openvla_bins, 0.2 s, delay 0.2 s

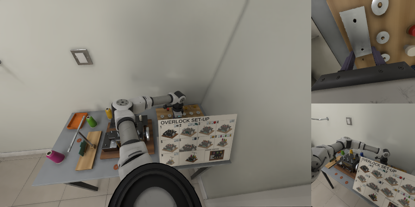R 149 130 830, 1 76 65, -10 -65 75, 49. Base. Camera 715, 0 -69 -72

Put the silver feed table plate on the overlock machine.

124 112 108 128 131 131 91 128 128 128
